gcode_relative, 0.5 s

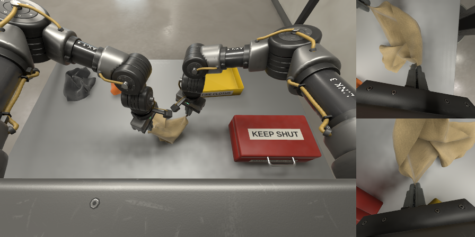R 494 -47 108, 3 1 -100, 54 84 3, 2. L 402 115 146, 3 -1 -100, -92 39 -3, 2. Base. Head 0 61. Camera 116 0 732, 48 0 -87, 0 -100 0

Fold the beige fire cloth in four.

T1 G91 G1 X-2.0 Y-0.9 Z3.2 A0.1 B-0.2 C-2.0 S0.0
T2 G91 G1 X2.3 Y2.3 Z1.2 A0.0 B-0.2 C0.2 S4.4
